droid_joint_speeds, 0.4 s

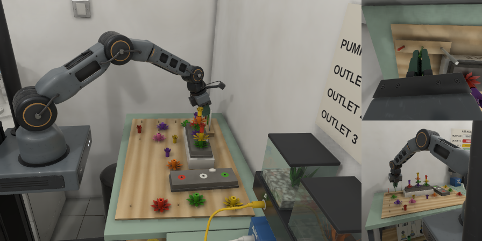R joints -24 53 66 -9 40 -158, 663 246 89, 37 5 -93, 13 -99 0, 5. Torso joints 521. Base. Camera 386 -848 613, 14 88 -45, 99 -14 3

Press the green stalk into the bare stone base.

[0.04, -0.30, -0.08, 0.05, 0.37, -0.07, 1.00, 0.000, 0.000, 0.000, 0.000]
